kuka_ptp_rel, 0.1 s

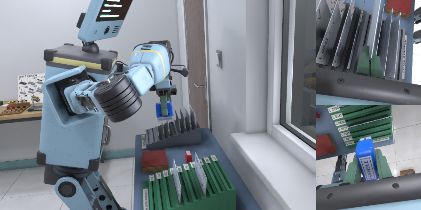R joints 119 65 -79 131 111 -103 -110, 321 -269 370, 0 1 -100, -1 -100 -1, 26. L joints 49 81 -45 91 -52 76 -92, 396 419 192, 3 -71 -71, -100 -2 -2, 0. Torso joints 488. Base. Camera 260 -1280 681, 4 96 -27, 99 -6 -8

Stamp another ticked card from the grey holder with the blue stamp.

R: GRIP(0.2)
L: PTP_REL {A1 1.07, A2 0.55, A3 0.48, A4 4.09, A5 -0.25, A6 -0.37, A7 6.33}
